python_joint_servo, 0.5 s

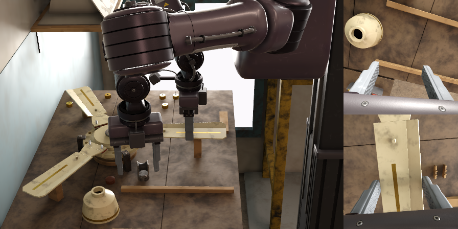R joints 92 21 -127 131 -60 -21 13, 242 -91 81, 0 0 -100, 1 -100 0, 65. L joints 105 45 -123 128 -65 -6 -91, 346 169 143, 0 -1 -100, -98 -18 0, 67. Torso joints 800. Base. Camera 196 1172 861, 6 -86 -50, -100 -5 -3
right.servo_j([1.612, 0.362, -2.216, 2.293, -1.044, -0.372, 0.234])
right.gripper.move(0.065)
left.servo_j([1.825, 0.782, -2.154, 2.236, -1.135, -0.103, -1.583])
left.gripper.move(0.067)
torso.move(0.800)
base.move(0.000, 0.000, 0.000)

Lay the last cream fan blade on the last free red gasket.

right.servo_j([1.587, 0.357, -2.232, 2.267, -1.027, -0.392, 0.211])
right.gripper.move(0.052)
